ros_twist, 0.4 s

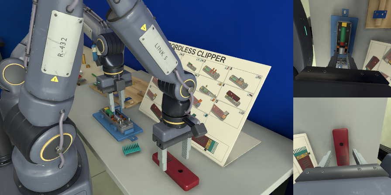R 348 -299 40, 0 0 -100, -100 2 0, 68. L 336 -2 81, 0 1 -100, 100 0 0, 29. Base. Camera 17 -665 469, 50 74 -44, 82 -57 -3

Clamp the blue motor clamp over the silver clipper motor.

right_twist: {linear: {x: 0.000, y: 0.000, z: 0.000}, angular: {x: 0.00, y: 0.00, z: 0.00}}
right_gripper: {position: 0.068}
left_twist: {linear: {x: -0.003, y: -0.002, z: -0.025}, angular: {x: -0.01, y: 0.01, z: -0.01}}
left_gripper: {position: 0.021}
cmd_vel: {linear: {x: 0.000, y: 0.000}, angular: {z: 0.000}}
